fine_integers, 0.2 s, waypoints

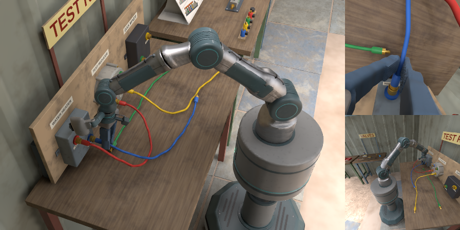R 630 329 79, 4 19 -98, 1 98 19, 8. Base. Camera 58 1132 1259, 24 -64 -73, -94 -34 0
62998,32919,7920,195,30860,2987,768,0,0,0

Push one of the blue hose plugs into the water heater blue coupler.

62890,32946,7923,196,30871,2972,2878,-1,0,0
